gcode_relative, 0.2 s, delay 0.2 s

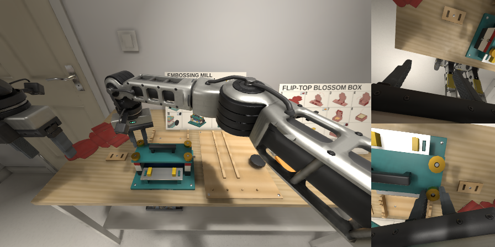R 440 162 112, 0 0 -100, -33 94 0, 25. L 328 335 191, 0 0 -100, 1 -100 0, 87. Base. Head 0 37. Camera 127 0 435, 80 0 -61, 0 -100 0

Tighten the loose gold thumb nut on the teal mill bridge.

T1 G91 G1 X-0.1 Y0.3 Z0.0 A0.0 B0.0 C-20.6 S0.0
